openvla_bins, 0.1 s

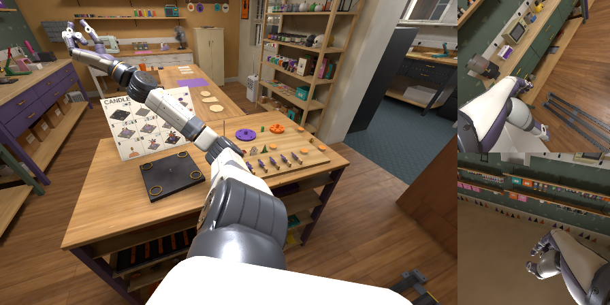R -414 -346 496, -28 -94 -20, -93 32 -18, 6, tips 15 31 124, 15 61 126, 6 44 74, -10 40 66, -21 39 59. L -549 452 -50, 0 79 61, 99 10 -13, 96, tips 15 12 123, 21 -106 124, 4 -106 125, -13 -107 122, -28 -104 102. Base. Head -81 37. Camera 577, 0 -80 -61

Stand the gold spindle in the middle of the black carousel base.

152 117 167 91 129 141 17 128 128 128 128 128 128 128 128 128 128 128 128 128 128 128 128 128 128 128 128 128 255 128 128 128 128 128 128 128 128 128 128 128 128 128 128 128 128 128 128 128 128
